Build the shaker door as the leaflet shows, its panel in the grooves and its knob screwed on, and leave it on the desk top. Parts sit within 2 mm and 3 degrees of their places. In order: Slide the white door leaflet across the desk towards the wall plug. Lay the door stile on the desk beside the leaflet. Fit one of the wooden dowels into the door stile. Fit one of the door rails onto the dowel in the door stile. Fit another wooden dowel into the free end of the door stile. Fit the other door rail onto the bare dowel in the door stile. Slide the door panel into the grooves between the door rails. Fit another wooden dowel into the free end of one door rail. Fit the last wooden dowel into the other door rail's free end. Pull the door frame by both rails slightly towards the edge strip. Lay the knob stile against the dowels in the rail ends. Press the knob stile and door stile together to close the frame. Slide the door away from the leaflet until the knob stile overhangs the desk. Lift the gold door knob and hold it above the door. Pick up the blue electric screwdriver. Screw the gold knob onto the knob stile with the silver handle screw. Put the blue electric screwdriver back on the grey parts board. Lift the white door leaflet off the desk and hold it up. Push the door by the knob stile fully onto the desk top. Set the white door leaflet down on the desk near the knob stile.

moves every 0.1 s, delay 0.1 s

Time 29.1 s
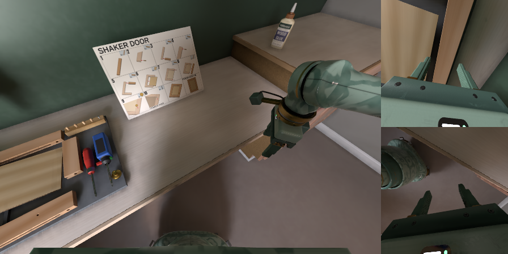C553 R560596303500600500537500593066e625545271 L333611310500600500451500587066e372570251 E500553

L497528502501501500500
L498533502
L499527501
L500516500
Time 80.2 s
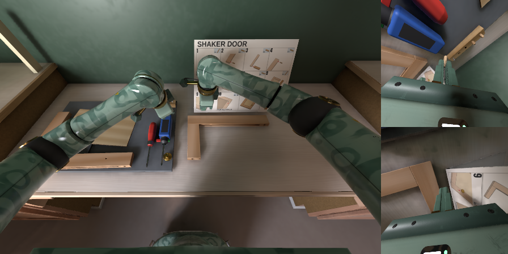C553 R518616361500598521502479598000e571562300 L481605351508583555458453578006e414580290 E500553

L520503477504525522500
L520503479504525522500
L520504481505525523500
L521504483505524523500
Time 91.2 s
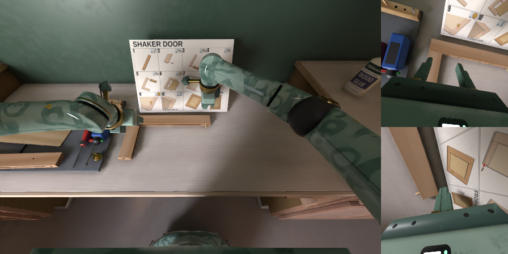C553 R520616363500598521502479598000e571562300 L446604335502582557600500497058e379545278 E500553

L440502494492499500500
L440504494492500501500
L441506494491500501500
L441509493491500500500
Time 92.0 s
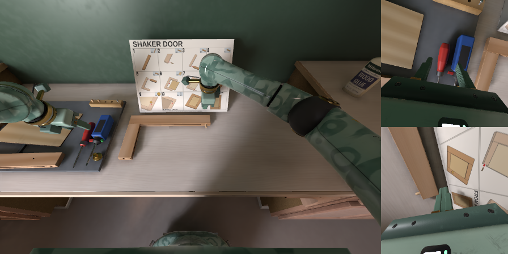C553 R520616363500598521502479598000e571562300 L396609332501593536600500498058e364541249 E500553

L445510494492500500500
L465506496
L487502498498500501500
hold
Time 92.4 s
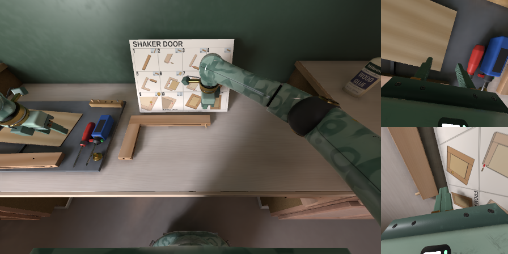C553 R520616363501598521502479598000e571562300 L376613330502597526600499497058e364542247 E500553

hold
hold
hold
B500502500
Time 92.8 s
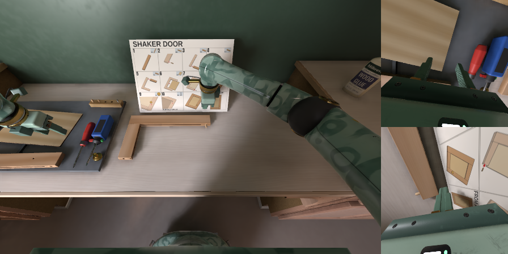C553 R520616363500598521502479598000e571562300 L375613330501597526600500498058e364542247 E500553

B500507500
B500516500
B500524500
B500532501
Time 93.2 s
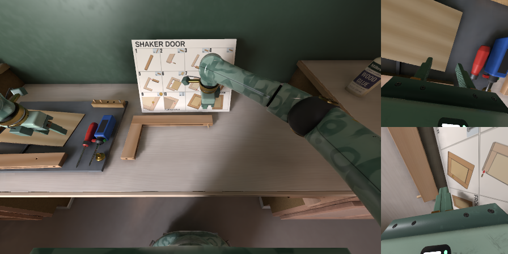C553 R520616363500598521502479598000e571562300 L375613330500597526600500498058e364542247 E500553

B500539501
B500546501
B500551500
B500554500
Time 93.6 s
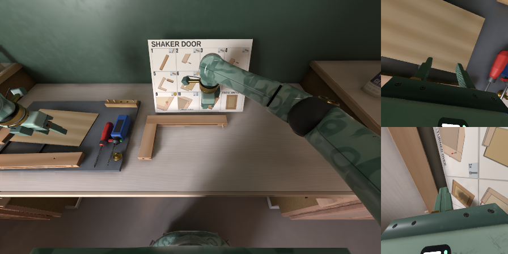C553 R520616363500598521502479598000e571562300 L375613330501597526600500498058e363542247 E500553

B500557501
B500559501
B500560501
B500559501
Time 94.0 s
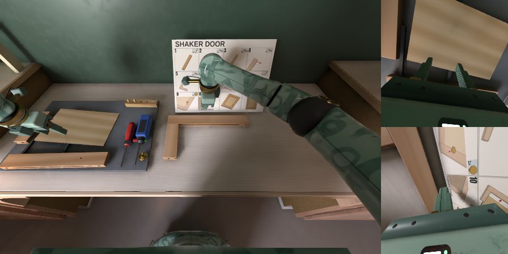C553 R520616363500598521502479598000e574562300 L375613330501597526600500498058e367542247 E500553

B500556501
B500552500
B500548500
B500543501
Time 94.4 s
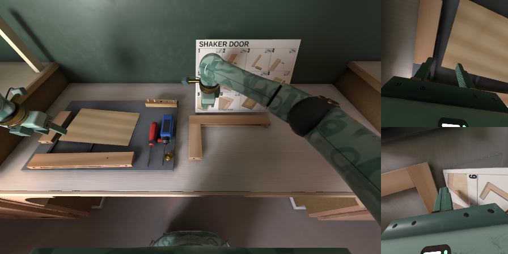C553 R520616363501598521502479598000e573562300 L375613330501597526600500498058e366542247 E500553

B500536501
B500528501
B500520500
B500512500
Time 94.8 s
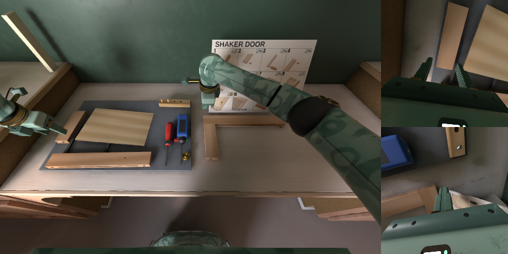C553 R520616363501598521502479598000e572562300 L375613330501597526600500498058e365542247 E500553

hold
hold
hold
hold
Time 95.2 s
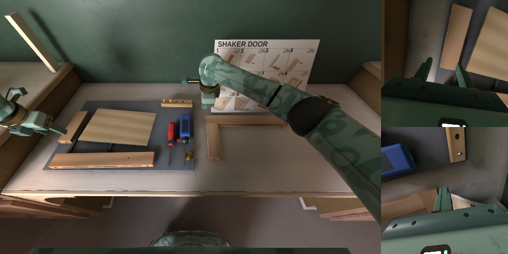C553 R520616363500598521502479598000e570562300 L375613330501597526600500498058e363542247 E500553

hold
L508509504
L516518508
L513524507
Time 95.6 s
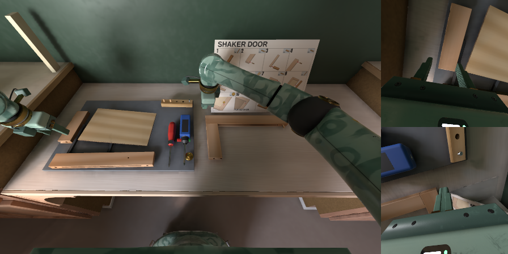C553 R520616363500598521502479598000e571562300 L378616331501597526600500498058e364542248 E500553

L505524502
L500515499
L500505499
hold
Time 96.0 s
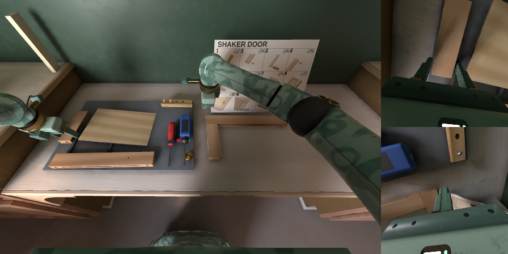C553 R520616363500598521502479598000e571562300 L380623333501596526600500498058e365544252 E500553

L500504499500500501460
L500504499500500501460
L499504499499500501460
L499504499499500500490
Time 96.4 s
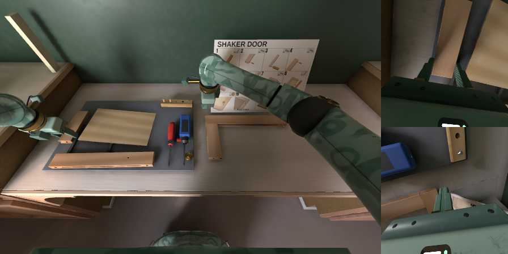C553 R520616363500598521502479598000e570562300 L380622333501596526600500498049e365544252 E500553

L499504499500500501490
L499504499500500501490
hold
hold
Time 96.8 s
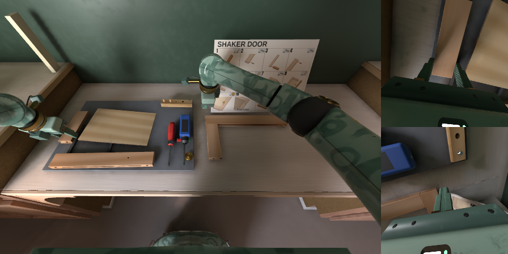C553 R520616363500598521502479598000e570562300 L380622333501597526600499498049e365544252 E500553

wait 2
L499493499
L499482499
L499472501
L500472499
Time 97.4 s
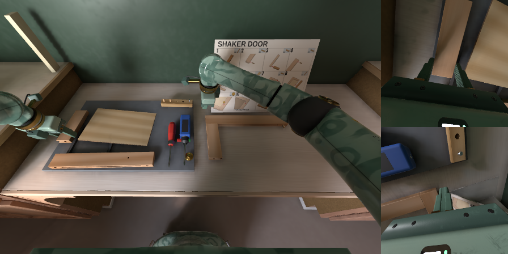C553 R520616363501598520502480598000e571562300 L380620332500597526600500498049e365543251 E500553

L500482499
hold
hold
hold
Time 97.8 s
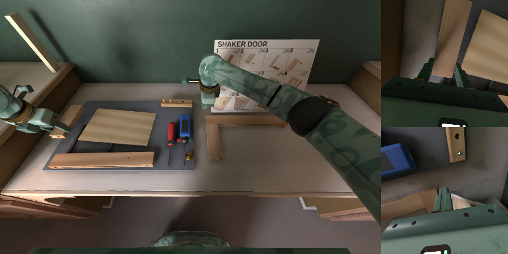C553 R520616363500598521502479598000e571562300 L380612332500597526600500498049e364542249 E500553

hold
B500494500
B500484500
L502498500 B500471500
B500460500
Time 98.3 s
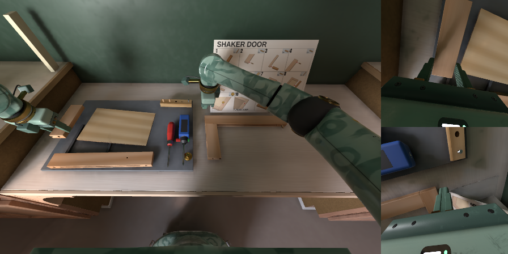C553 R521616363501598521502479598000e572562300 L380613332501597526600500498049e365542249 E500553

B500450501
B500443501
B500437501
B499433501
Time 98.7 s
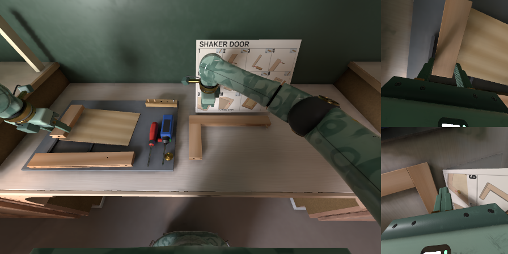C553 R520616363501598521502479598000e571562300 L380613332501597526600500498049e365542249 E500553

B499431501
B500432500
B500435500
B500440501
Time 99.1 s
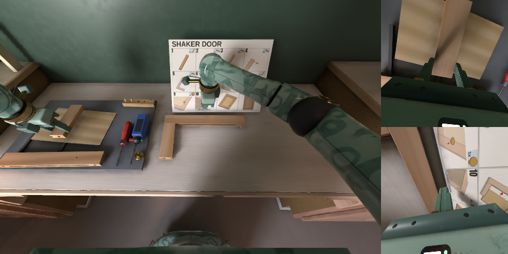C553 R520616363500598521502479598000e571562300 L380612333500597526600500498049e364542250 E500553

B500447501
B500456500
B500466500
B500478500
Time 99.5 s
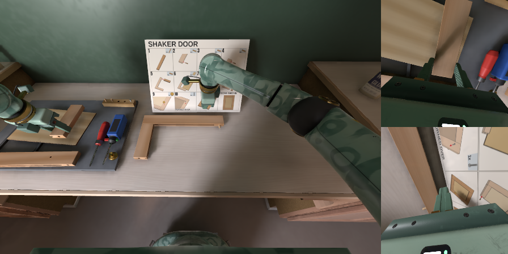C553 R520616363500598521502479598000e570562300 L379612332500597526600500498049e364542249 E500553

B500490500
hold
hold
hold
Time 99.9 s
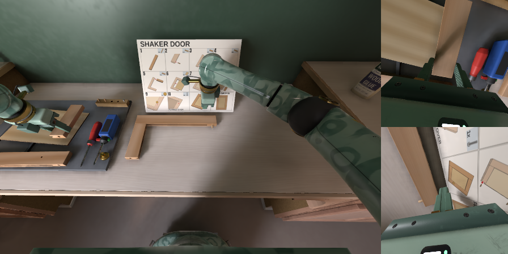C553 R520616363500598521502479598000e571562300 L380612332500597526600500498049e364542249 E500553

hold
hold
hold
R509480496500501500500 L525495498
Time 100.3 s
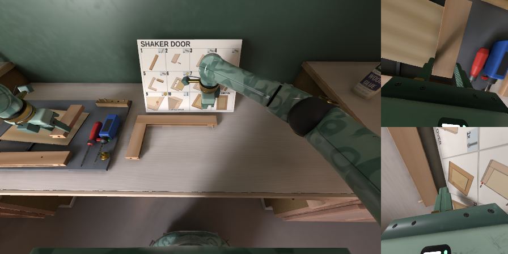C553 R520616363500598521502479598000e571562300 L380612332500597526600500498049e364542249 E500553

R517467493 L549491496500501500500
R519486493 L562487493
R515517494 L560488490
R509526496 L558490490
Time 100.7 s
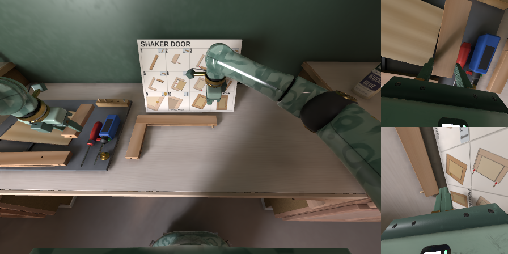C553 R525609361501598521503479598000e577559300 L395610331500597526600500497049e365542252 E500553

R505516498 L558490490
R503506499 L559490489e510498527
L559492489
R500500499 L559494489
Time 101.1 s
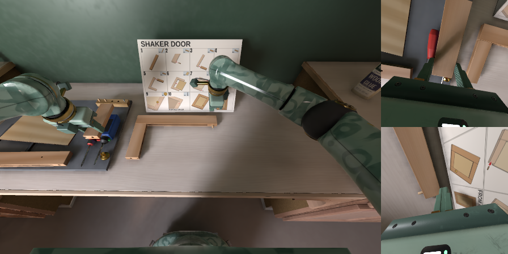C553 R528616360501598520503480598000e579563298 L419606326500597526600500497049e368543261 E500553

L559497489
L559499489
L559501490501500499500
L559501490e538498543
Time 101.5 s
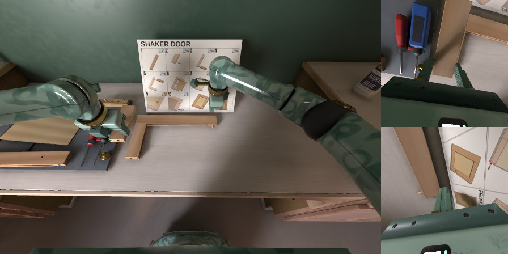C553 R528617360501598520503480598000e579563298 L444604321500597525600501497049e378543277 E500553

L559501489
L559502489
L559504489
L558507489
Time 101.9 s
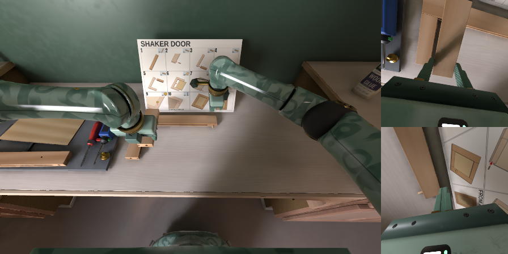C553 R528616360501598520503480598000e579563298 L471605315500597526600500497049e402542298 E500553

L558509489
L558511490
L558512490
L557513489
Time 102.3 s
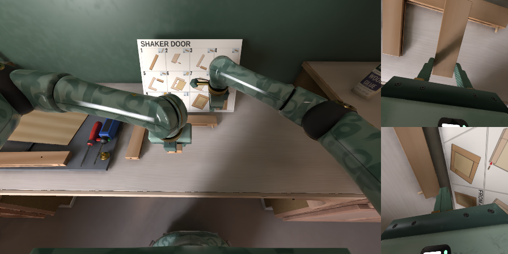C553 R528616360501598520503480598000e579563298 L492609311500597526600500497049e421543305 E500553

L556513490
L552512491
L546510492
L532506494
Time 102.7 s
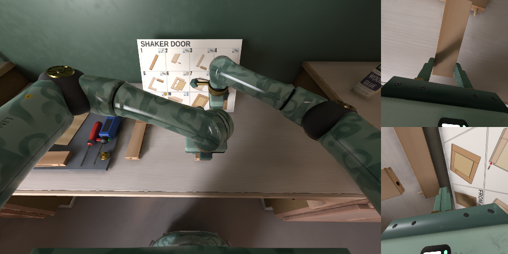C553 R528616360501598520503480598000e579563298 L515615307500597526600501497049e445547307 E500553

L518503496
L507501499
hold
hold
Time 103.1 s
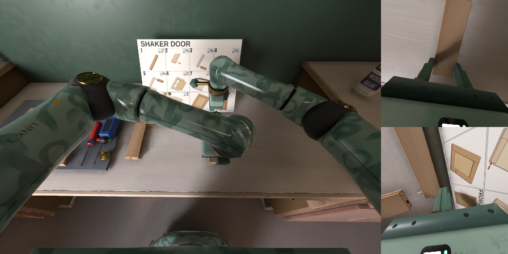C553 R528616360501598520503480598000e579563298 L525617304501597526600500497049e455549305 E500553

hold
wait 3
L499499501
hold
hold
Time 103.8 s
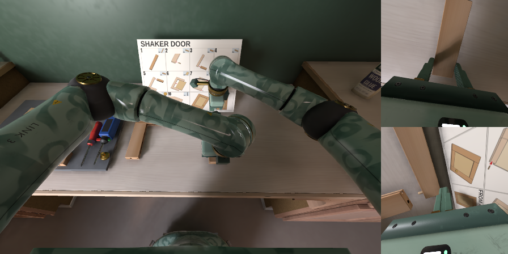C553 R528616360501598520503480598000e579563298 L524617305501597526600500497049e454549305 E500553

hold
R501509502 L501511503500501500500
R501519503 L502522506499501500500e500521496
R501523503500501500500 L502524506
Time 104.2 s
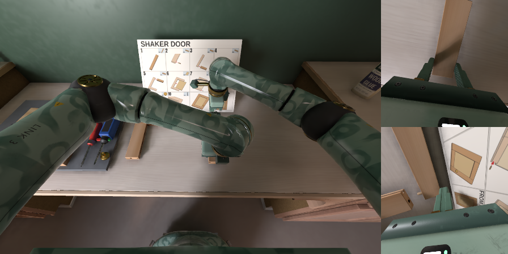C553 R528619361501598520503480598000e579564298 L525620306501597525600500496049e454551305 E500553

R500520502 L501517504499500500500
R500517500 L500508501
R500515500
R500509500 L500501499500500500500
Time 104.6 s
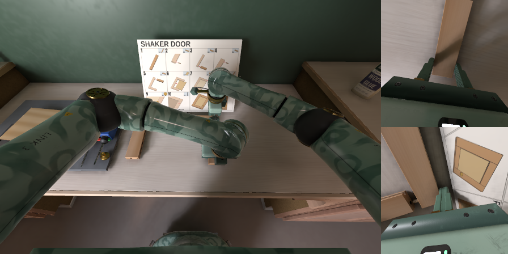C553 R528627361501598520504480598000e577568297 L525626308501597524600500496049e454557304 E500553

hold
hold
L500501501
L500501503
L500501506
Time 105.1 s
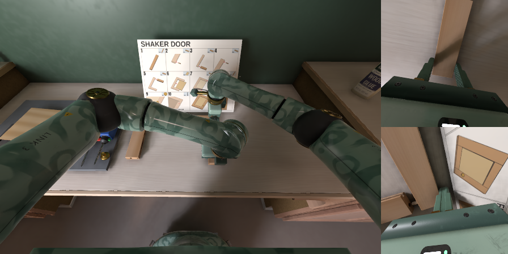C553 R528628362501598521504479598000e576569297 L525626308501597524600500496049e454557304 E500553

L499501509
L499501510
L499501510
hold
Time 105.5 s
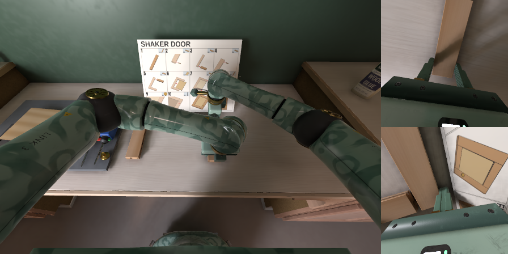C553 R528628362501598521504479598000e576569297 L525626311501597524600500496049e454557304 E500553

hold
hold
L500501505500501500510
hold
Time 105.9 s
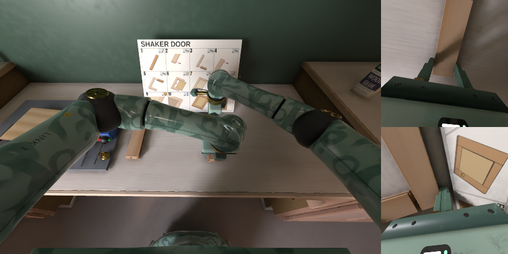C553 R528628362501598521504479598000e576569297 L525626312501597524600500496060e454557304 E500553

L500501501500500500500
hold
L500499492
L500499481
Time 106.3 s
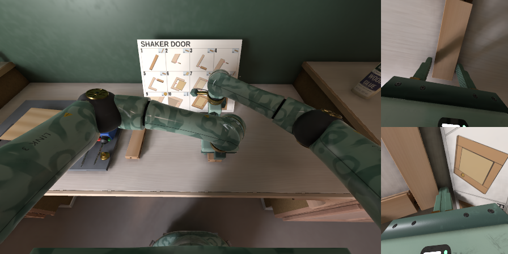C553 R528628361501598521504479598000e576569297 L525626312501597524600500497059e454558304 E500553

L501499471
L501500468
L500500475
L499500487
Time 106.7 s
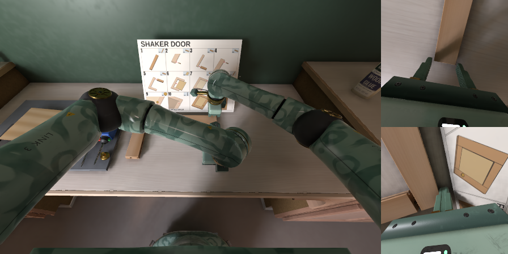C553 R528628362501598521504479598000e576569297 L525626301501597524600500496059e455557304 E500553

hold
hold
L501500500500500500460
L501500500500500500460
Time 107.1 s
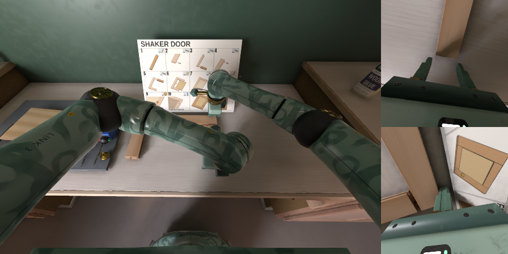C553 R528628361501598521504479598000e576569297 L525626299501597524600500496059e456557304 E500553

L500500500500500500460
L500499500500500500479
hold
L500500500
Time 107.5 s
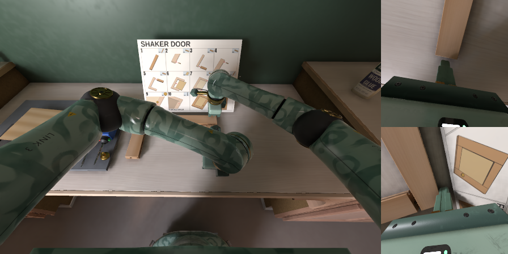C553 R528628361501598521504479598000e576569297 L525626299501597524600500496000e456557304 E500553

L500500501
L501500505
R500503499 L503500509
R500503498 L503500510
R500503497 L502500509
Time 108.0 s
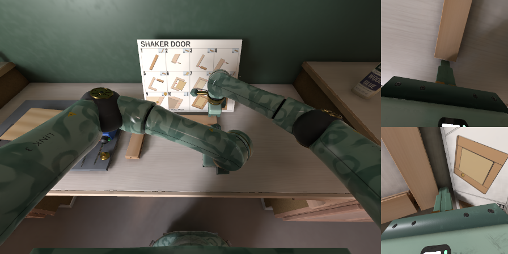C553 R528628361501598521504479598000e576569297 L526626301501597524600500496000e456557303 E500553

R500503496 L500499512
R500503495 L499499514
R500503493 L499499516
R500503492 L499499517
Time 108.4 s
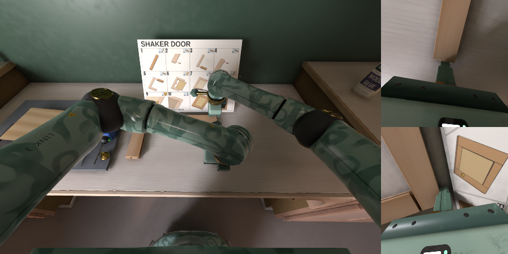C553 R528628361501598522504478598000e577569297 L526626303501598522600500496000e456557303 E500553

hold
hold
R500503492498500500500 L498499513
hold
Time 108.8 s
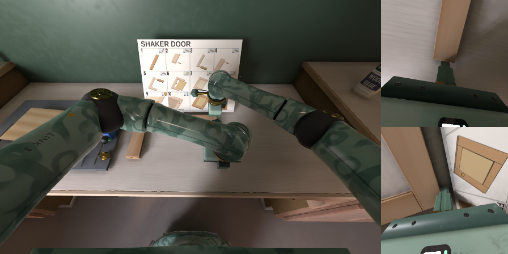C553 R528628361501597523504477597000e577569296 L527626304501598521600500496000e456557303 E500553

hold
R500503497 L499499502
R500503501 L500499493
L501499492
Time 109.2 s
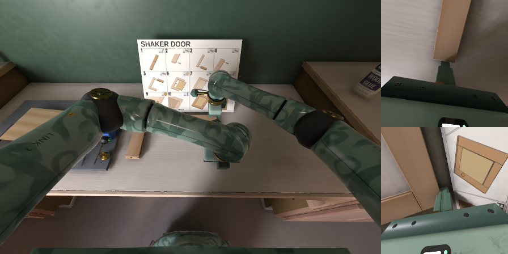C553 R528628362501598522503478598000e577569297 L526626303501597522600500496000e456557304 E500553

R501501501 L500496495
R501489502 L499481499
R501475502 L500464500
R500465500 L501452499
